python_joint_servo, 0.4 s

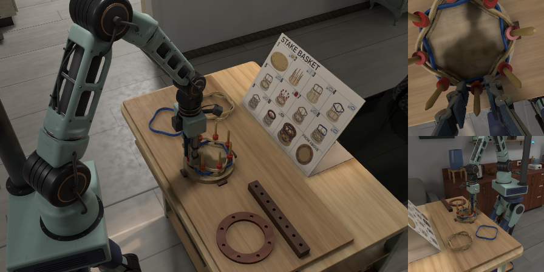R joints -33 26 -4 122 4 33 15, 380 201 926, -1 1 -100, 19 -98 -1, 28. Torso joints 397. Base. Camera 164 -657 1874, 21 68 -70, 96 -29 0
arm.servo_j([-0.573, 0.446, -0.068, 2.127, 0.070, 0.571, 0.266])
arm.gripper.move(0.028)
torso.move(0.397)
base.move(0.000, 0.000, 0.000)

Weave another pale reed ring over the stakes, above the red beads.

arm.servo_j([-0.579, 0.362, -0.075, 2.108, 0.057, 0.675, 0.277])
arm.gripper.move(0.029)
